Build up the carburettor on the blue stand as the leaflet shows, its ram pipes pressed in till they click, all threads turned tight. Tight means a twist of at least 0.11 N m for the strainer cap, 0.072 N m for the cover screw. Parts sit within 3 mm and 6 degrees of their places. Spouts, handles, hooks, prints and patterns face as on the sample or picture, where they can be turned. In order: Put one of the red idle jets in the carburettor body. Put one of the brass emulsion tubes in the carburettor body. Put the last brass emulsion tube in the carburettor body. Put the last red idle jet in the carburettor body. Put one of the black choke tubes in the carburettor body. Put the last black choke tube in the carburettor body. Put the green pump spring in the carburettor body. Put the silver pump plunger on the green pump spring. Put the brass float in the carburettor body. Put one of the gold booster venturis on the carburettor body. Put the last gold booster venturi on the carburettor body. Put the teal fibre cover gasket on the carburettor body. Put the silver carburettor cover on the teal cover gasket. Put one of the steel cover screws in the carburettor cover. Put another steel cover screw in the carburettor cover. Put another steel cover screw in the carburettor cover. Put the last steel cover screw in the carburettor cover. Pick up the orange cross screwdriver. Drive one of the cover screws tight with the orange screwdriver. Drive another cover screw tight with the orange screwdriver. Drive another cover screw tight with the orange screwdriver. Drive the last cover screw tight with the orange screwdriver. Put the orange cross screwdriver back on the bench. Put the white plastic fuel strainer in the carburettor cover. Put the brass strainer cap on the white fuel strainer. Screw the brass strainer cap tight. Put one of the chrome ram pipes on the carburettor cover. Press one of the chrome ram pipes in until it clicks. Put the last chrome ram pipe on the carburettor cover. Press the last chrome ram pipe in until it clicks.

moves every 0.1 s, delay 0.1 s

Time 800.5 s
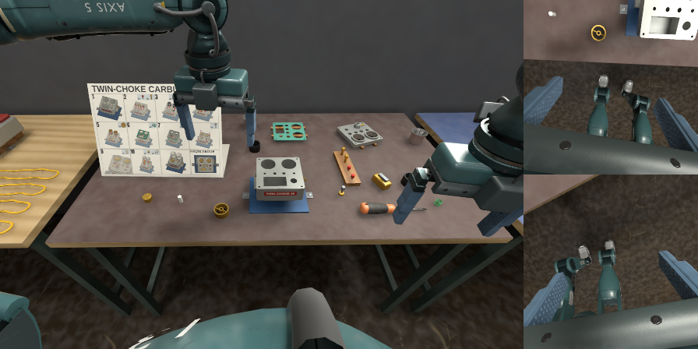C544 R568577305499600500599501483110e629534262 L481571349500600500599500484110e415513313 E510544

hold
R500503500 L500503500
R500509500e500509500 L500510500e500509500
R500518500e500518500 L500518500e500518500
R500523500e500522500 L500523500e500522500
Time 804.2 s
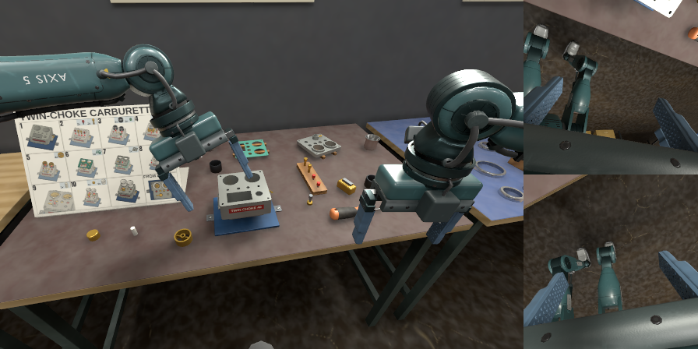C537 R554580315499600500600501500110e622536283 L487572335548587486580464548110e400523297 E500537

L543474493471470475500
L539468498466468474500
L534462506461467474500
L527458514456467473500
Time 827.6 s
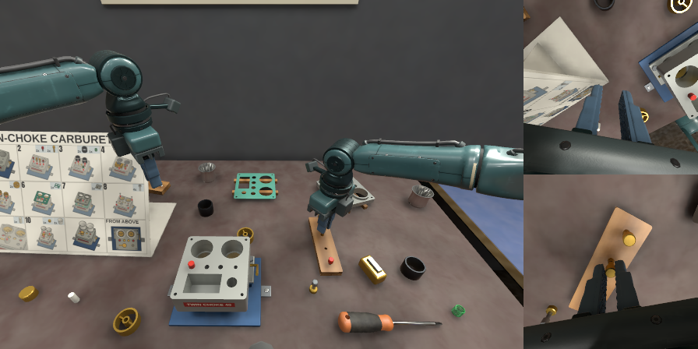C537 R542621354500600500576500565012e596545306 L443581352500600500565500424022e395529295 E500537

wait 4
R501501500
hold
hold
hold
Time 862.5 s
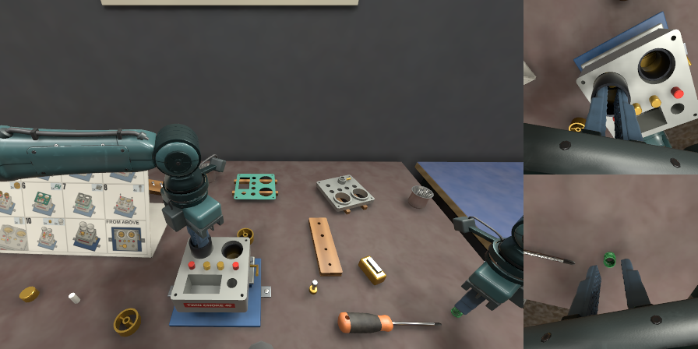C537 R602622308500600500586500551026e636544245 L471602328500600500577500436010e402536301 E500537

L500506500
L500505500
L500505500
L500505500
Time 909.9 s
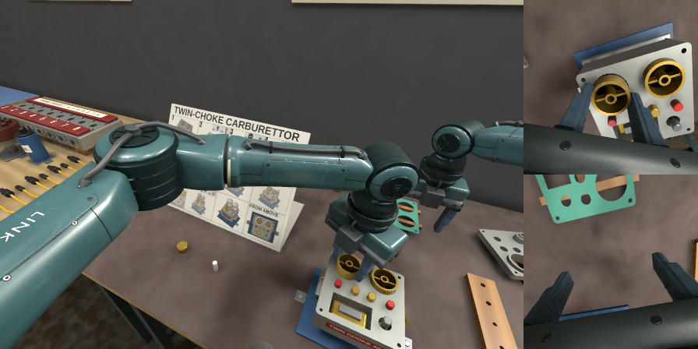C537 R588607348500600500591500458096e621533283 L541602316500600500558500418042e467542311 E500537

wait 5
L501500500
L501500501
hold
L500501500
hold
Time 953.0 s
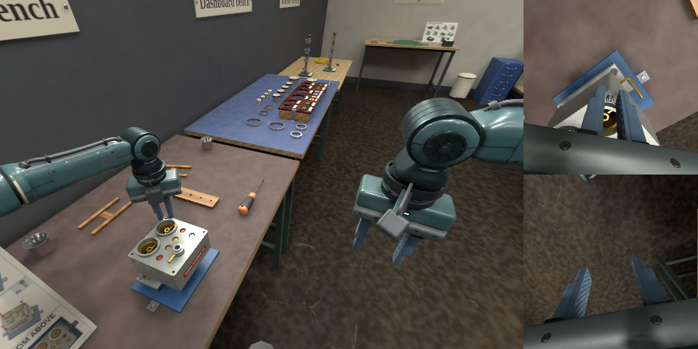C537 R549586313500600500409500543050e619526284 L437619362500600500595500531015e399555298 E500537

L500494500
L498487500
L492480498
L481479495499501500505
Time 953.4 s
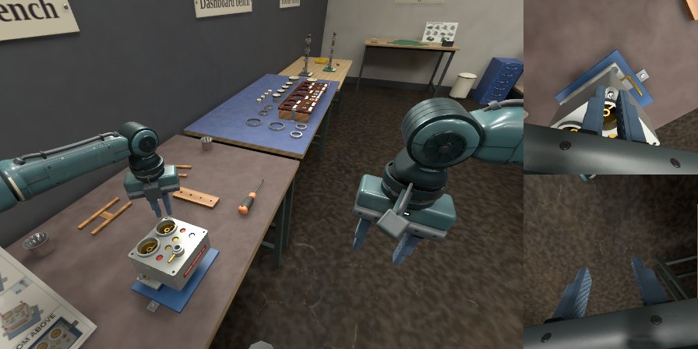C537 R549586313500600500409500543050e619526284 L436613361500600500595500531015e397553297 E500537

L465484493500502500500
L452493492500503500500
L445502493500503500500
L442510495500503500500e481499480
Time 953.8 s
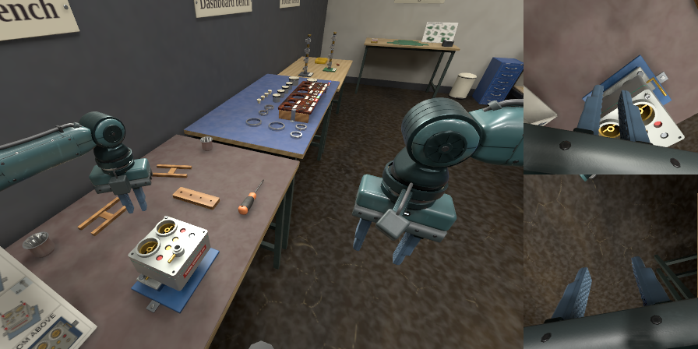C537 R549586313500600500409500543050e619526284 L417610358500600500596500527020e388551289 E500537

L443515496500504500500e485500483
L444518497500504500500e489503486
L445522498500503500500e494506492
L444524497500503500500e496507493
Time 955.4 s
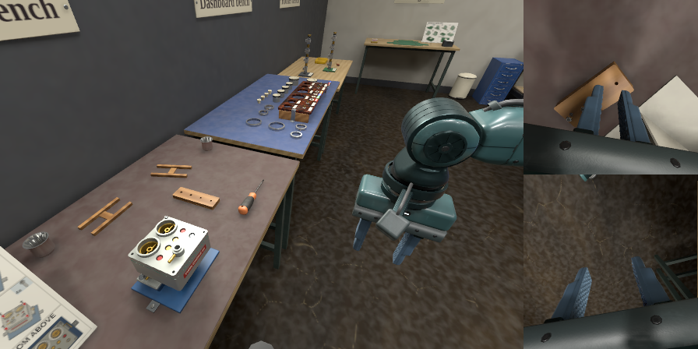C537 R549586313500600500409500543050e619526284 L341636315500600500600500509020e369552251 E500537

L496501493
L499500499
hold
hold
L500504500
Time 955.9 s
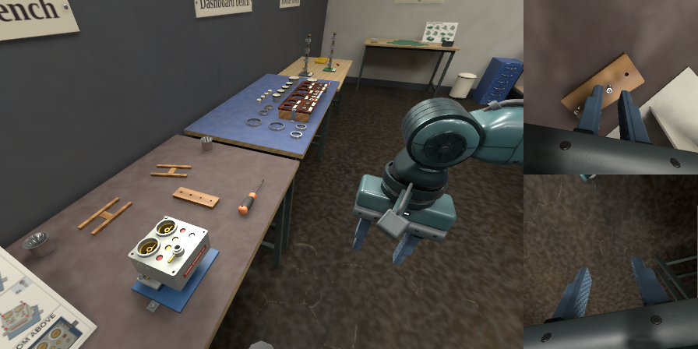C537 R549586313500600500409500543050e619526284 L340636313500600500600500509020e369551250 E500537

L500509499
L500512498
L500512499
L500510500
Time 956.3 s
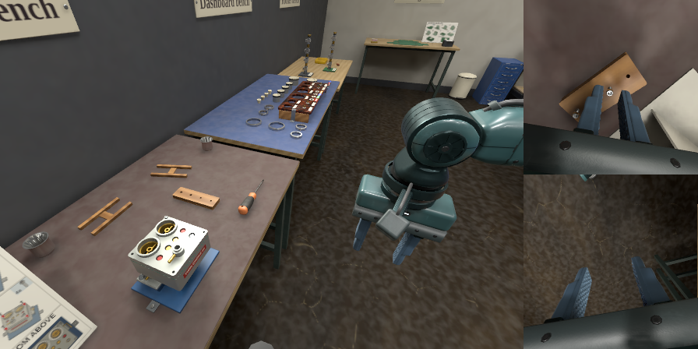C537 R549586313500600500409500542050e619526284 L340640312500600500600500509020e369553251 E500537

L500507500
hold
L500501500
L500500500500501500480
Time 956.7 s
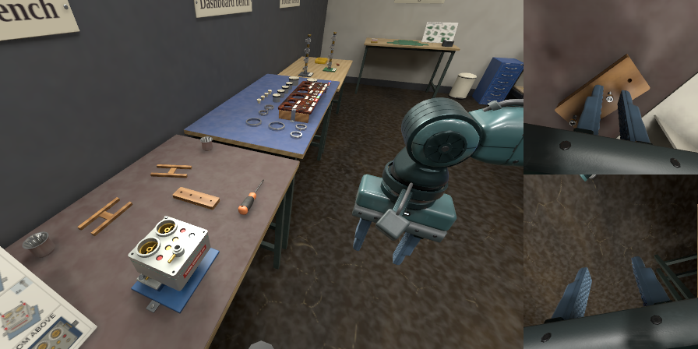C537 R549586313500600500409500543050e619526284 L340642312500600500600500509020e369554252 E500537

hold
hold
hold
hold
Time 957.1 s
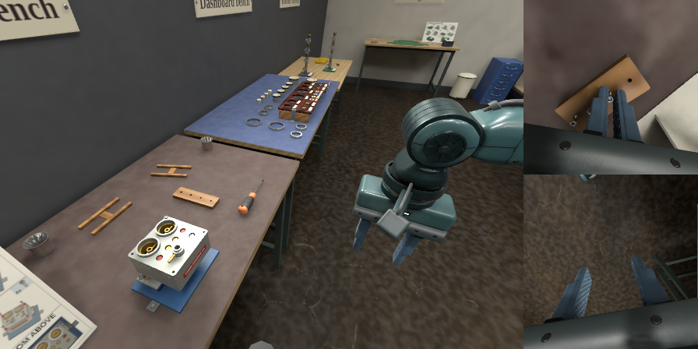C537 R549586313500600500409500543050e619526284 L340642312500600500600500508008e369554252 E500537

hold
L500494500
L500486501
L501477502
L504470505
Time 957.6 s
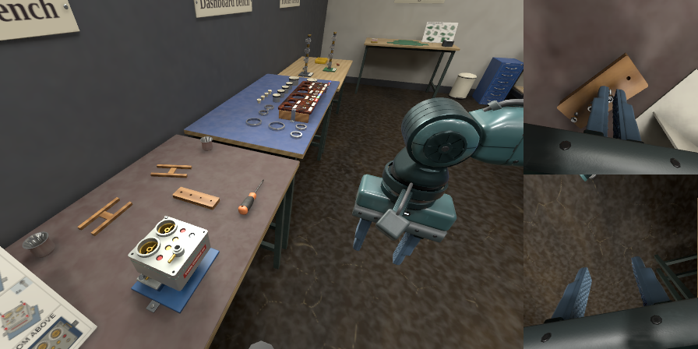C537 R549586313500600500409500543050e619526284 L340638313500600500600500508008e369551250 E500537

L510461514
L515453522500501500500
L520452527e500491510
L525454529500501500500e503494515
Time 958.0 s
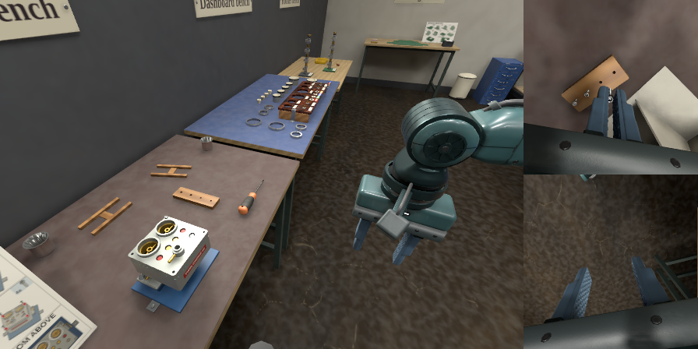C537 R549586313500600500409500543050e619526284 L345620320500600500600500508008e368548251 E500537

L532458528500501500500e503497515
L539465523
L547472518500502500500
L554481512
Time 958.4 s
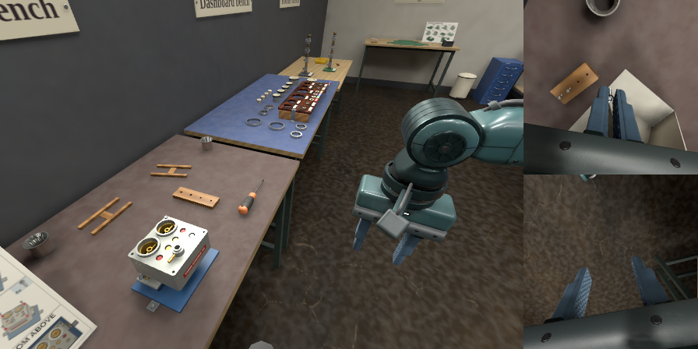C537 R549586313500600500409500543050e619526284 L361602331500600500600500506008e370546257 E500537

L558488508500502499500
L559493506
L559496505499501499500
L560498506499502500500e508501522
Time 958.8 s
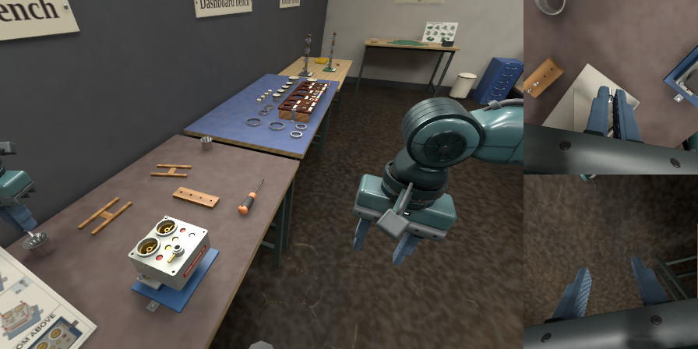C537 R549586313500600500409500543050e619526284 L386598335500600500600500504008e372547263 E500537

L559499507500502500500e510502524
L560499508e513503528
L559501509500501499500e517504532
L559501511500502499500e521504535
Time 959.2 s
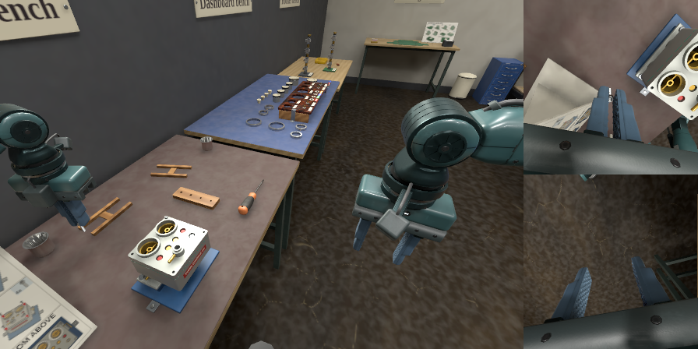C537 R549586313500600500409500543050e619526284 L413597339499600500600501502008e377549275 E500537

L558502512e524505535
L558503512500502500500e528503536
L558506513
L557508514
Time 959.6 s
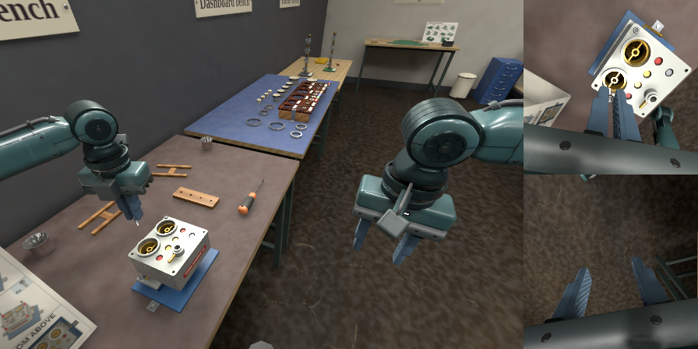C537 R549586313500600500409500543050e619526284 L439598344500600499600500499008e390550292 E500537

L554513515500501499500
L549519514
L534523510501501500500
L520524506501501500500
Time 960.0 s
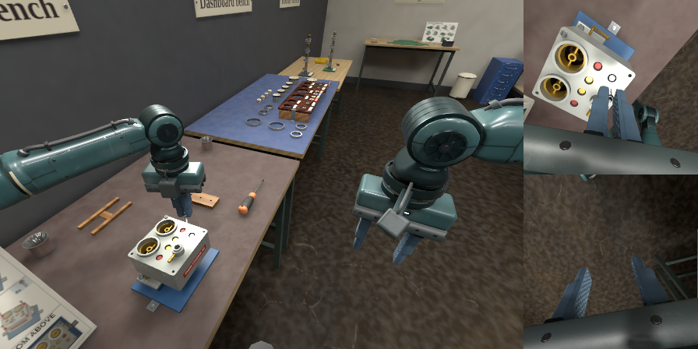C537 R549586313500600500409500543050e619526284 L461605350500600499600500498008e405554303 E500537

L509519503
L502512501
L500506500
hold
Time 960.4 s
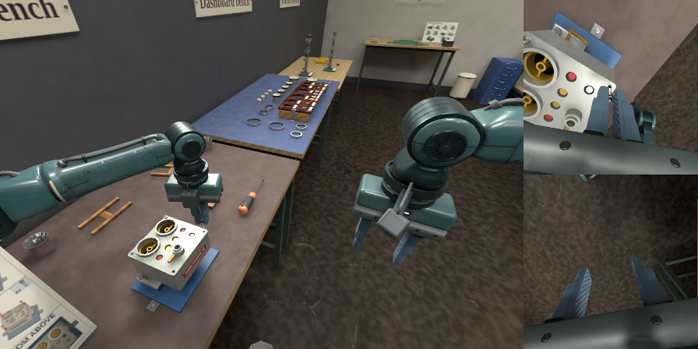C537 R549586313500600500409500542050e619526284 L465612351500600500600500497008e407558303 E500537

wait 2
L499501500
L500503500
L500504499
L500505500
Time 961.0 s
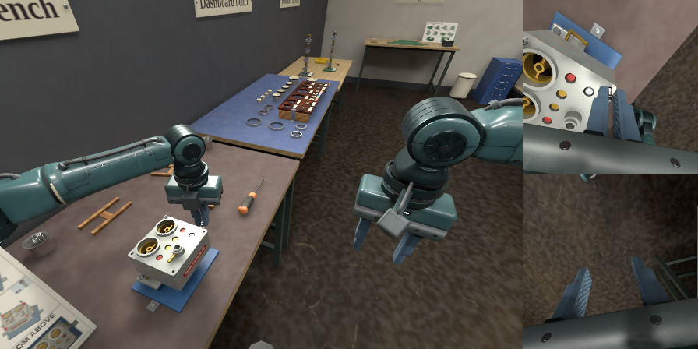C537 R549586313500600500409500543050e619526284 L465613351500600500600500497008e407558303 E500537

L500505500
L500505500
L500506500
L500506500
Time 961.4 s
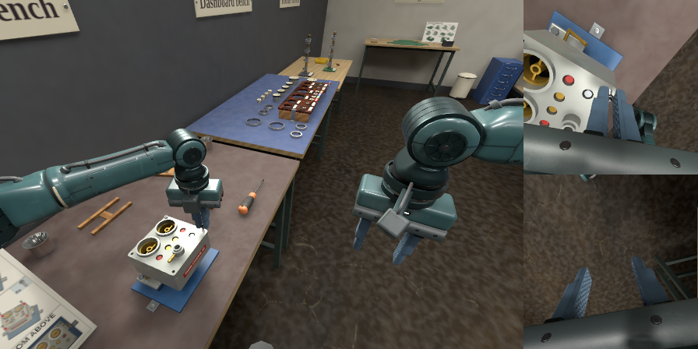C537 R549586313500600500409500543050e619526284 L465615351500600500600500497008e407559303 E500537

L500505500
L500505500
L500505500
L500504500
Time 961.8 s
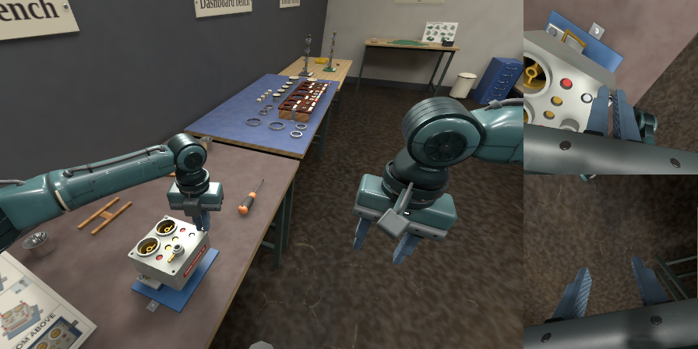C537 R549586313500600500409500543050e619526284 L465618351500600500600500497008e408560303 E500537

hold
hold
L500500500
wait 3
L500500500500500500510
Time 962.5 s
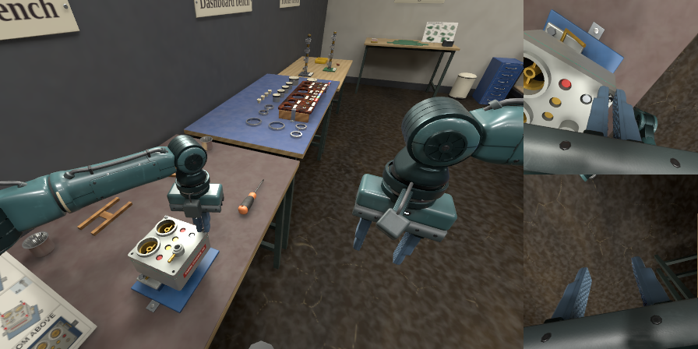C537 R549586313500600500409500543050e619526284 L465618351500600500600500497008e407560303 E500537

L500500500500500500507
hold
hold
hold
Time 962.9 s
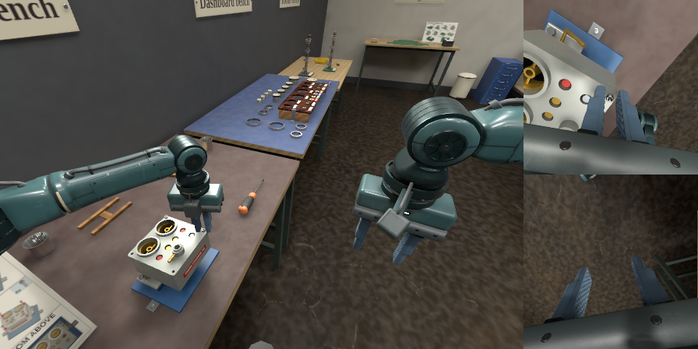C537 R549586313500600500409500543050e619526284 L465618351500600500600500497015e407560303 E500537

L500496500
L499490500
L493482499
L484476498500500500506
L467476496
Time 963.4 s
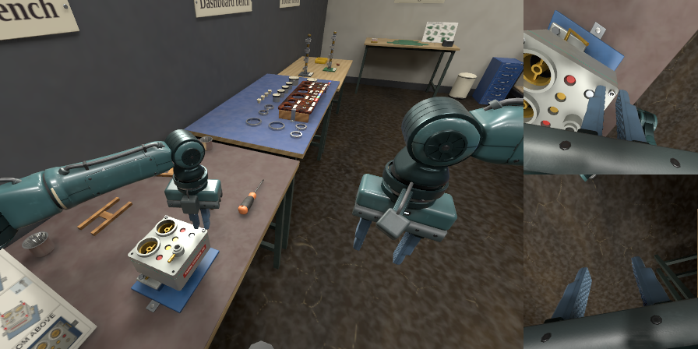C537 R549586313500600500409500543050e619526284 L463612351500600500600500497015e404557302 E500537

L451479495
L441485494500501500500
L438489494e465490470
L438492494e469489470
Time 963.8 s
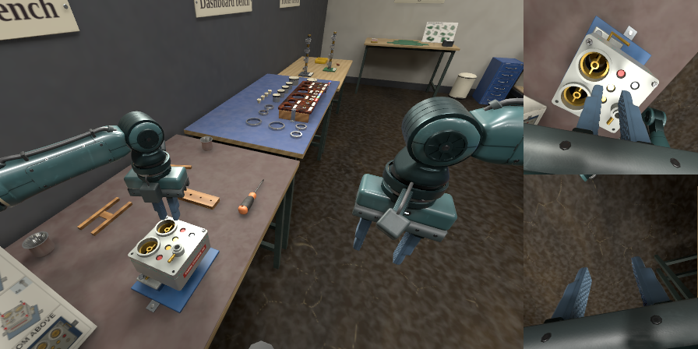C537 R549586313500600500409500543050e619526284 L441604348500600500600500496021e389553290 E500537

L438494494
L437495493500501500500
L437495493
L437496493
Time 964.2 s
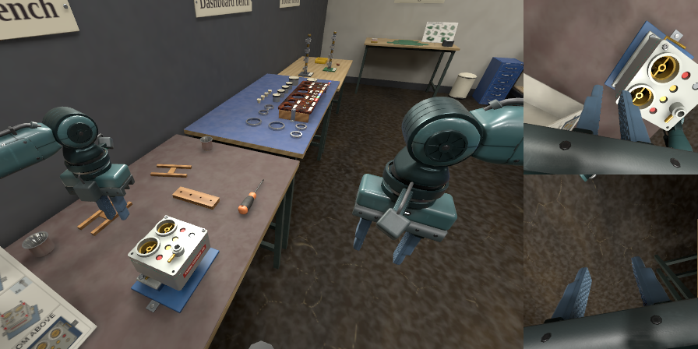C537 R549586313500600500409500543050e619526284 L413601345501600500600499495021e378550276 E500537

L438498491500501501500
L438500489
L439502487
L439506484
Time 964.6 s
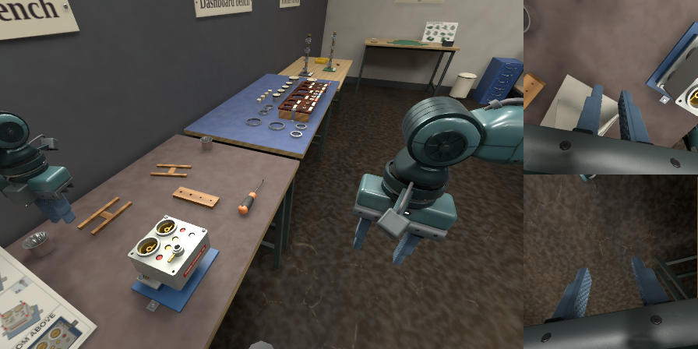C537 R549586313500600500409500543050e619526284 L385600341500600500600500494021e373549265 E500537

L440510481500501500500
L443514477
L448519474
L453525470500501501500
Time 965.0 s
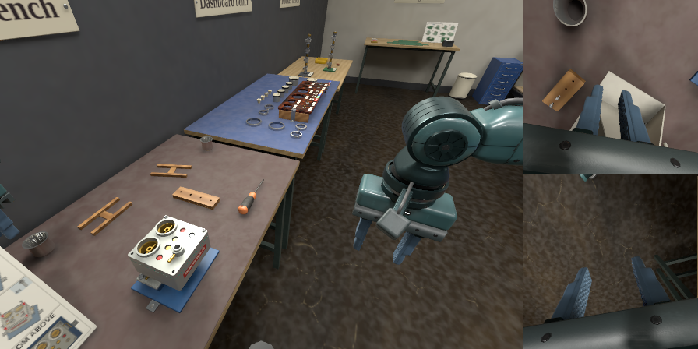C537 R549586313500600500409500543050e619526284 L360606331501600500600499493021e369548256 E500537

L457531466
L463535464
L467538462500500500500
L472538463
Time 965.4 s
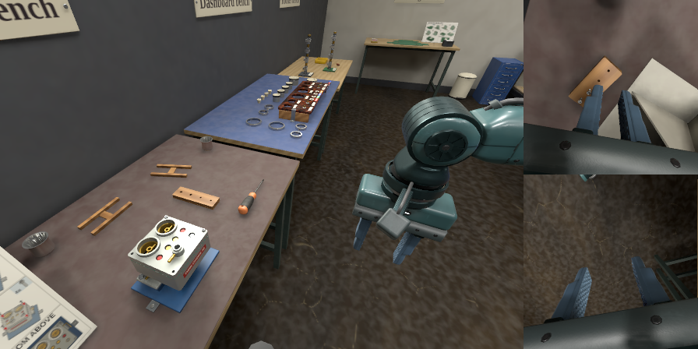C537 R549586313500600500409500543050e619526284 L342620316500600500600500492021e368547247 E500537

L476538464
L483530472
L490519482
L495509491
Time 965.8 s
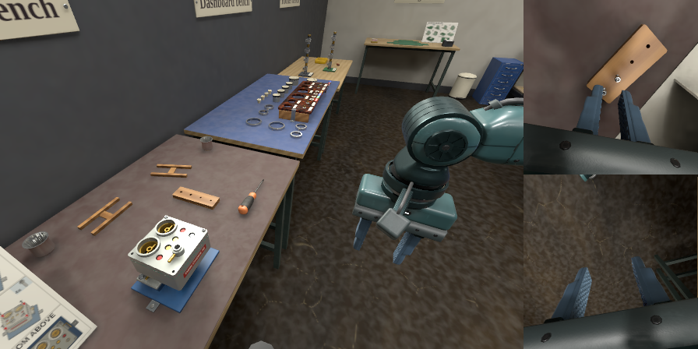C537 R549586313500600500409500543050e619526284 L332634302500600500600500492021e367547243 E500537

hold
hold
hold
hold
L501504500500501500500
